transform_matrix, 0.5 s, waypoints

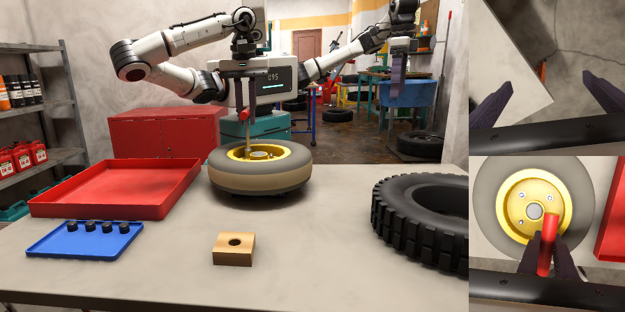R 305 -251 1042, 0 0 -100, -75 -67 0, 21. L 470 250 1078, 0 0 -100, -34 94 0, 128. Base. Camera 973 -776 1197, -78 55 -29, 59 80 -6
right matrix: 0.665 -0.747 -0.004 0.305 -0.747 -0.665 0.001 -0.251 -0.004 0.002 -1.000 1.042; gripper: 0.021
left matrix: -0.939 -0.344 0.002 0.470 -0.344 0.939 0.002 0.250 -0.003 0.001 -1.000 1.078; gripper: 0.128
base: 0.000 0.000 0.000

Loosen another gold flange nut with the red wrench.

right matrix: 0.947 0.320 0.007 0.304 0.320 -0.948 0.001 -0.251 0.007 0.001 -1.000 1.043; gripper: 0.000
